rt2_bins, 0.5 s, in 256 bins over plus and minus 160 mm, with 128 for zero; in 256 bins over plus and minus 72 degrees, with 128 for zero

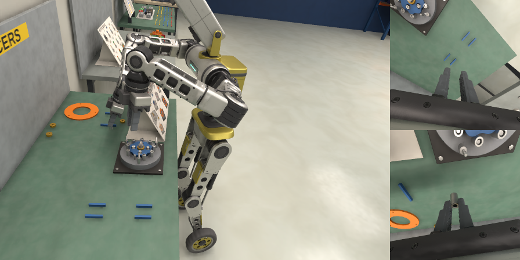R 485 47 142, 34 -6 -94, 15 99 0, 14. L 431 384 353, 12 3 -99, -24 97 0, 20. Base. Camera 511 1076 824, -32 -76 -56, -94 31 12

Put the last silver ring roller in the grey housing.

0 79 210 138 128 129 155 255 128 128 128 128 128 128 208 128 128 128
